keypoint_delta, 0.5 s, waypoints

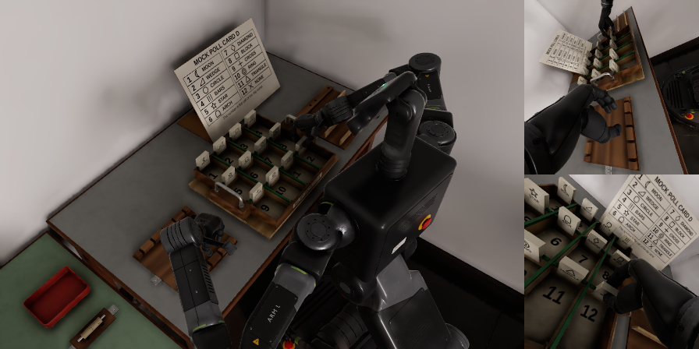R 141 1068 1030, -3 100 0, -81 -2 59, 11, tips 16 34 124, 23 60 125, 7 60 125, -10 43 56, -22 42 50. L -125 985 577, 0 100 0, -28 0 -96, 30, tips 15 -25 124, 24 -70 125, 7 -69 125, -10 -41 66, -22 -39 60. Base. Camera 1150, 0 77 64, 100 -1 0

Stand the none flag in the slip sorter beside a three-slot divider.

R501500500504499497496499503t500497500i500503500m500503500r500500500l501499500 L500500500499500496501500505t500501500i500500500m500500500r500500499l500500500 B500500500
